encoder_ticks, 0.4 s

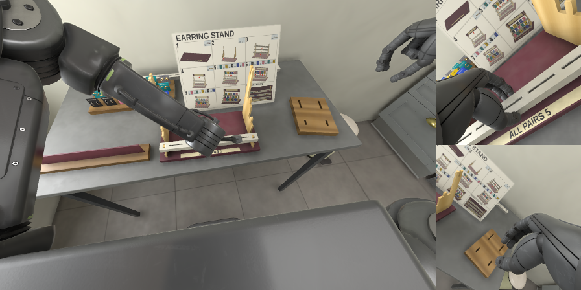R joints 73 104 -39 125 98 -81 26, 360 -399 1098, 0 0 -100, 100 1 0, 22, tips 13 22 104, 19 56 105, 6 57 105, -8 34 56, -18 32 50. L joints 112 3 -128 122 55 -69 133, 412 -22 835, 0 -2 -100, -100 -5 0, 21, tips 12 -21 104, 21 -55 105, 6 -56 104, -8 -33 49, -17 -32 45. Torso joints 645. Base. Camera 118 -12 1299, 51 -7 -86, -14 -99 0
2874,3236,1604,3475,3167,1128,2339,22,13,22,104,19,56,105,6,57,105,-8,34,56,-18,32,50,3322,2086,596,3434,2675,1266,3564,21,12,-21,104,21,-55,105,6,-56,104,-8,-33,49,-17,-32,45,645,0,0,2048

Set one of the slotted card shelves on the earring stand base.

2872,3230,1607,3471,3165,1124,2340,22,12,22,104,19,56,105,6,57,105,-9,34,55,-18,33,50,3309,2083,587,3427,2665,1269,3567,6,14,-38,99,19,-45,102,5,-49,102,-8,-33,49,-17,-32,45,644,0,0,2048
